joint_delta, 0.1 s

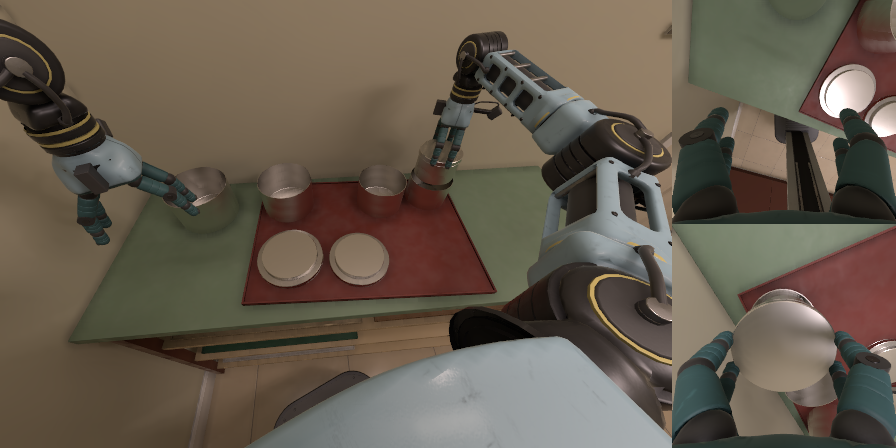R joints 88 69 -76 63 -96 100 38, 492 -546 190, 0 0 -100, -72 70 0, 102, tips 20 -59 131, 19 59 132, -19 60 132, -19 -60 132. L joints 110 34 -93 91 -73 98 -33, 488 128 270, 0 0 -100, 0 -100 0, 112, tips 19 66 131, 19 -66 131, -19 -66 131, -19 66 131. Torso joints 671. Base. Camera 123 -37 565, 56 -28 -78, -45 -89 0

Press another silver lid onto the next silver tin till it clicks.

R483503493504506477502485t499531502i500451499m500451499r502548499 L497503498505497496501500 T504 B500500500
